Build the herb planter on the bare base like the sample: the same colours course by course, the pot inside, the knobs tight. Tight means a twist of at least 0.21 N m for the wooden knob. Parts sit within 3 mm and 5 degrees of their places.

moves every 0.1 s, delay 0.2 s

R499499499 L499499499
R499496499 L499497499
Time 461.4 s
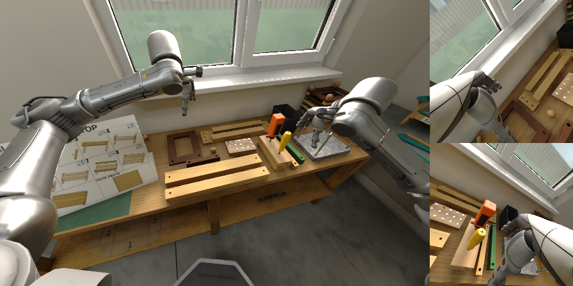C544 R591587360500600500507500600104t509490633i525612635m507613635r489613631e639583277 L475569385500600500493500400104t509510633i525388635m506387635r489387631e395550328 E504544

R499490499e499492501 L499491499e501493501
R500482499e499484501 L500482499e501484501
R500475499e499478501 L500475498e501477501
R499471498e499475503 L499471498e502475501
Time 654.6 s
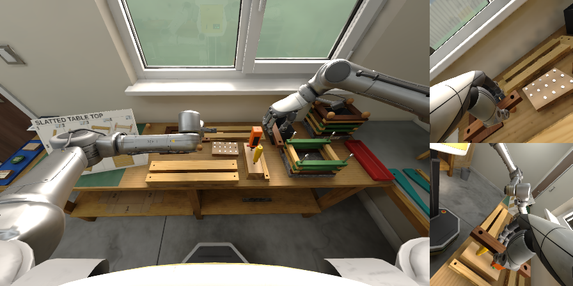C548 R561594355500600500400500494019t516534634i525569636m506568635r489567631e642543293 L483630376500600500500500400018t516466634i525431635m507432635r489432631e399580319 E500549

Rt498526490 Lt501474490i498514495 B523437503
Rt498526490 Lt501474490 B522440503
Rt498526490 Lt501474490 B520444502
Rt498527490 Lt501473490i499515495r500505498 B517452502
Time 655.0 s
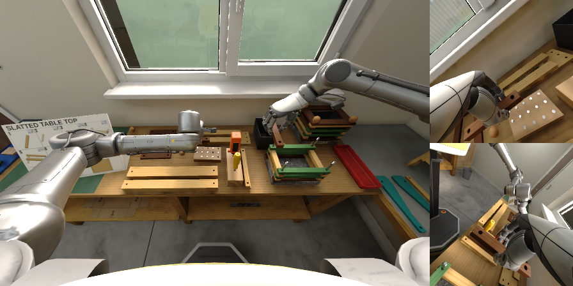C548 R560594355500600500400500494019t516534634i525569635m506568635r489567631e641543292 L482629376500600500500500400018t516466634i524431635m506432635r489432631e398580319 E500549

Rt498527490 Lt501472490 B514462501
Rt498527490 Lt501472490 B510474501
R496498498t498526490 Lt501473490 B505487500
Rt498526490 Lt501473490r500504499
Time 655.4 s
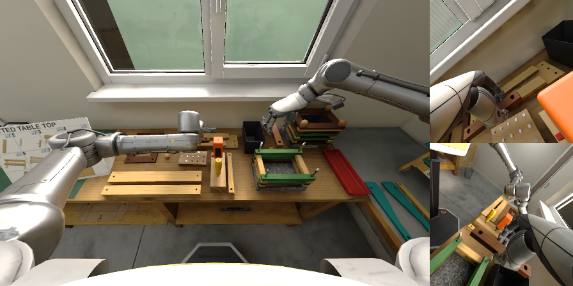C548 R560594354500600500400500494019t516534634i525569636m506568635r489567631e640543292 L482629375499600500500500400018t516466634i525431635m506432635r489433631e396580319 E500549

Rt498526490 Lt501474490i498514495
Rt498527490 Lt501474490
Rt498527490 Lt501474490
Rt498527490 Lt501474490r500505498
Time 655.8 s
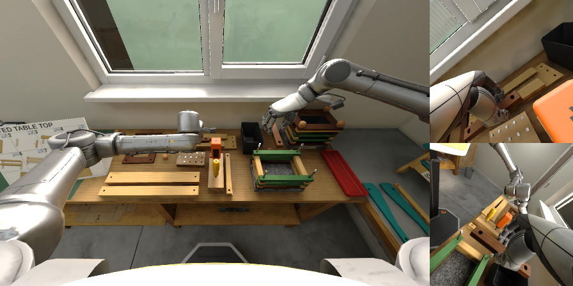C548 R560594354500600500400500494019t516534634i525569635m506568635r489567631e642543293 L482629376500600500500500400018t516466634i525431635m506432635r489432631e398580319 E500549

Rt498526490 Lt501473490
Rt498526490 Lt501473490i499515495
Rt498526490 Lt501473490r500504499
Rt498527490 Lt501473490
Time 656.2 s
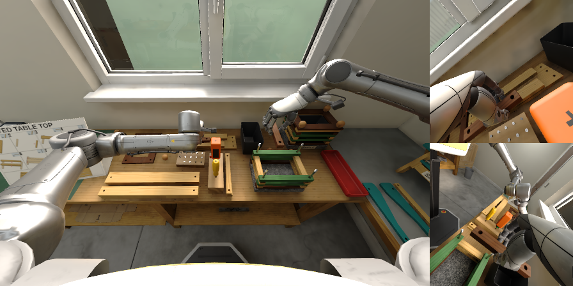C548 R561594355500600500400500494019t516534634i525569635m506568635r489567631e641543292 L483629376500600500500500400018t516466634i525431635m506432635r489433631e398580319 E500549

Rt498527490 Lt501474490i498514495
R502501498t498526490 L500495499t501474490r500505498
R511505494t498526490 L499484499t501474490
R523509489t497526490 L499472499t501474490
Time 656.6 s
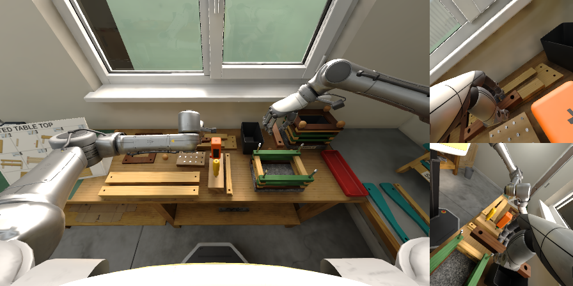C548 R561594355500600500400500494019t516534634i525569636m506568635r489567631e641543293 L483629376500600500500500400018t516466634i525431635m506432635r489432631e398580319 E500549

R536515485t498527490 L500461499t501473490
R544519482t497527490 L500455498t501473490e499474509
R547521481t497526490 L500452499t500473490
R546521481500501500500t497526490 L500452499t500473490
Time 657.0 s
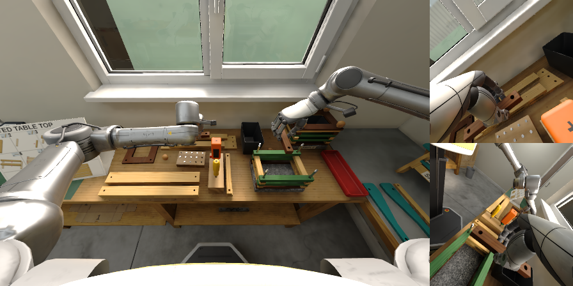C548 R574600350500600500400500494019t516534634i525569635m506568635r489567631e647542282 L483615376500600500500500400018t516466634i525431635m506432635r489433631e397573322 E500549

R544520482t497526490 L503454497500503500500t500473490
R539517484t497527490 L510460492500508500500t500473490
R530513488t497527490 L526474483500518500500t500473490
R519508491t497526490 L541489474499526500500t500473490e514492509
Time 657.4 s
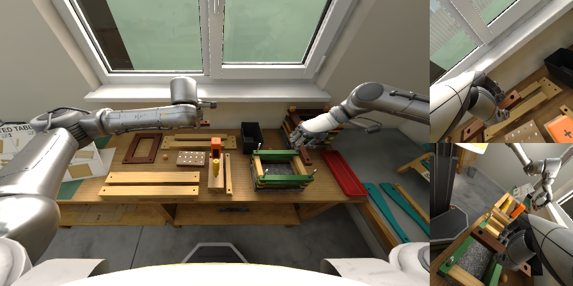C548 R592609343499600500400499495019t516534634i525569635m506568635r489567631e652540270 L485597375500600500495500400018t516466634i525431635m506432635r489433631e398562325 E500549

R509503495t497526490e500497499 L548497471500531500500t500474490e517496509
R502500498t497526490 L549499470500532500500t500474490
R499498500500500499500t497526490 L548500469500532499500t500473490
R498499499t497526490 L548501469499532499500t500473490i498515495
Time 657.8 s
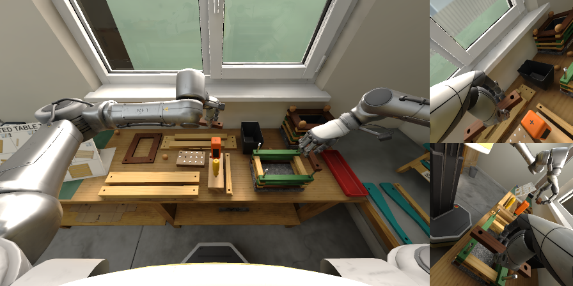C548 R598611341499600500400499495019t516534634i525569635m506568635r489567631e652538267 L500594366499600500462500408018t516466634i525431635m506432635r489433631e402560328 E500549

Rt497526490 L549503470499532499500t500473490
Rt497526490 L549506470500532499500t500473490
Rt497526490 L548511470500532499500t500473490
Rt497526490 L547514471500531499500t500473490
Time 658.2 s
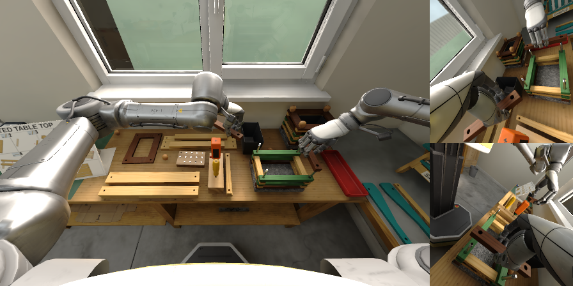C548 R598611341500600500400500495019t516534634i525569635m506568635r489567631e652538267 L523596352499600500422499438018t516466634i524431635m506432635r489433631e415561333 E500549

Rt497526490 L546518471500530499500t500473490
Rt497526490 L544522472500529499500t500473490
Rt497526490 L542524474499528499500t499473490
Rt497526490 L537523477499524499500t499473490
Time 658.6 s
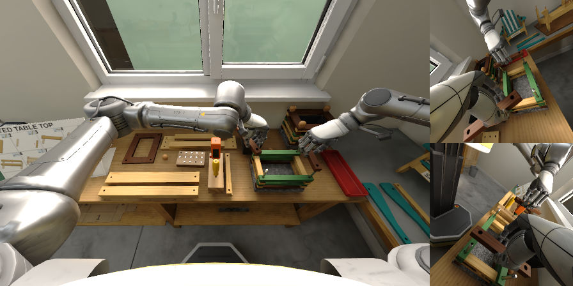C548 R597611341500600500400500495019t516534634i525569635m506568635r489567631e652538267 L542603341499600500403499476018t516466634i524431635m506432635r489433631e429563335 E500549

Rt497526490 L528518482500518499500t499473490e528503501
Rt497526490 L518512488500512499500t499473490
Rt497526490 L508505494500506499500t499473490
Rt497526490 Lt499473490
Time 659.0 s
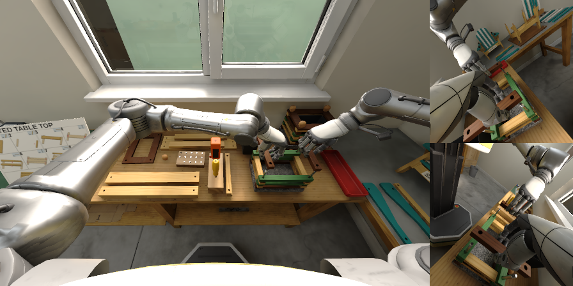C548 R597611341500600500400500495019t516534634i525569635m506568635r489567631e652538267 L554610334499600500400499503018t516466634i524431635m506432635r489433631e441564336 E500549

Rt497526490 Lt499473490
Rt497526490 Lt499473490
R501500499t497526490 L498500499t499473490
R507503499500499500500t497526490 L494504499500501499500t499474490
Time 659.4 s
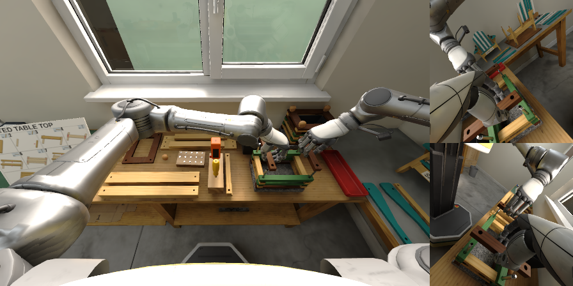C548 R597611341500600500400500495019t516534634i525569635m506568635r489567631e652538267 L555611333500600500400500505018t516466634i524431635m506432635r489433631e442564336 E500549

R510505500500498500500t497526490 L491507500500502500500t499474490
R508507500500498500500t497526490 L492508500500502500500t499473490
R504508500t497526490 L495508500t499473490
R501509498t497526490 L498508499t499473490
